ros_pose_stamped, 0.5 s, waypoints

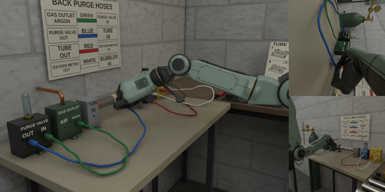R 640 217 933, 76 -18 -62, 23 97 0, 2, tips 23 40 128, 25 69 131, 8 54 76, -14 52 67. Base. Camera -36 832 1207, 66 -71 -25, -73 -68 -1
pose: {position: {x: 0.6403, y: 0.2166, z: 0.9327}, orientation: {x: 0.103, y: 0.894, z: -0.051, w: 0.433}}
gripper: {position: 0.0025}
thumb: {thumb_x: 0.0226, thumb_y: 0.0398, thumb_z: 0.1285}
index: {index_x: 0.0250, index_y: 0.0691, index_z: 0.1308}
middle: {middle_x: 0.0079, middle_y: 0.0536, middle_z: 0.0758}
ring: {ring_x: -0.0135, ring_y: 0.0515, ring_z: 0.0673}
base: {forward: 0.0000, left: 0.0000, turn_left: 0.000}

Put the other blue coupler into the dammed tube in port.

pose: {position: {x: 0.6418, y: 0.2877, z: 0.9133}, orientation: {x: -0.051, y: 0.900, z: 0.028, w: 0.432}}
gripper: {position: 0.0000}
thumb: {thumb_x: 0.0244, thumb_y: 0.0527, thumb_z: 0.1224}
index: {index_x: 0.0269, index_y: 0.0571, index_z: 0.1237}
ring: {ring_x: -0.0135, ring_y: 0.0516, ring_z: 0.0673}
base: {forward: 0.0001, left: 0.0000, turn_left: 0.000}
